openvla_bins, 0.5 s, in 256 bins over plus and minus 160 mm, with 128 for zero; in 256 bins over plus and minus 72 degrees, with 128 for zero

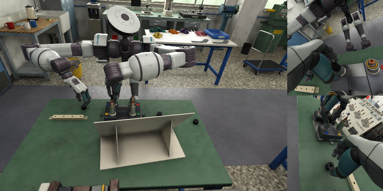R -390 35 1027, -6 81 59, 81 39 -45, 39, tips 21 29 153, 34 88 155, 9 88 154. L -188 4 999, -5 81 58, 43 54 -72, 39, tips 21 -28 153, 34 -88 154, 9 -88 154. Base. Camera 717, 6 -81 -58

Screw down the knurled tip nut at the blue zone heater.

128 128 128 128 128 128 83 128 128 128 128 128 128 128 128 128 129 128 129 134 51 72 84 128 128 128 128 128 128 128 128 128 128 128 128
